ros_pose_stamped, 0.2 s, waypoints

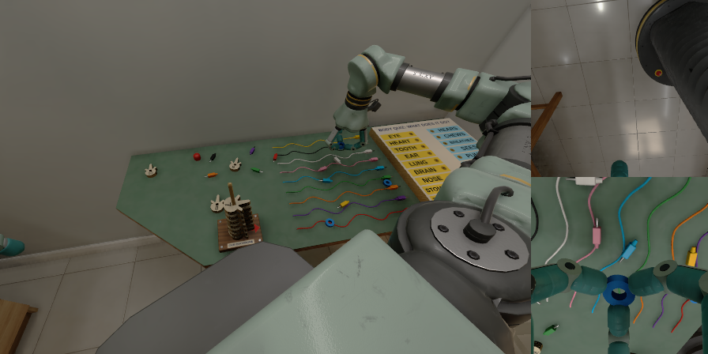R 368 -519 142, 1 -1 -100, -82 57 -1, 20, tips 0 -19 132, 14 8 132, -16 8 132. L 348 239 340, 0 0 -100, 0 -100 0, 142, tips 0 82 147, 71 -41 147, -71 -41 147. Base. Head -34 50. Camera 87 -45 598, 53 -36 -77, -56 -83 0
right_pose: {position: {x: 0.3680, y: -0.5195, z: 0.1415}, orientation: {x: -0.465, y: 0.885, z: -0.004, w: 0.001}}
right_gripper: {position: 0.0198}
right_thumb: {thumb_x: 0.0000, thumb_y: -0.0192, thumb_z: 0.1318}
right_index: {index_x: 0.0144, index_y: 0.0080, index_z: 0.1320}
right_middle: {middle_x: -0.0159, middle_y: 0.0084, middle_z: 0.1317}
left_pose: {position: {x: 0.3480, y: 0.2394, z: 0.3397}, orientation: {x: -1.000, y: -0.001, z: 0.000, w: 0.000}}
left_gripper: {position: 0.1421}
left_thumb: {thumb_x: 0.0000, thumb_y: 0.0820, thumb_z: 0.1466}
left_index: {index_x: 0.0711, index_y: -0.0410, index_z: 0.1465}
left_middle: {middle_x: -0.0711, middle_y: -0.0410, middle_z: 0.1465}
base: {forward: 0.0000, left: 0.0000, turn_left: 0.000}
head: {pan: -0.599, tilt: 0.877}

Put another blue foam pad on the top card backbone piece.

right_pose: {position: {x: 0.3714, y: -0.4613, z: 0.1715}, orientation: {x: -0.477, y: 0.879, z: 0.000, w: 0.000}}
right_gripper: {position: 0.0052}
right_thumb: {thumb_x: 0.0000, thumb_y: -0.0172, thumb_z: 0.1305}
right_index: {index_x: 0.0114, index_y: 0.0064, index_z: 0.1303}
right_middle: {middle_x: -0.0132, middle_y: 0.0071, middle_z: 0.1301}
left_pose: {position: {x: 0.3477, y: 0.2401, z: 0.3397}, orientation: {x: -1.000, y: -0.001, z: 0.001, w: 0.001}}
base: {forward: 0.0000, left: -0.0002, turn_left: -0.001}
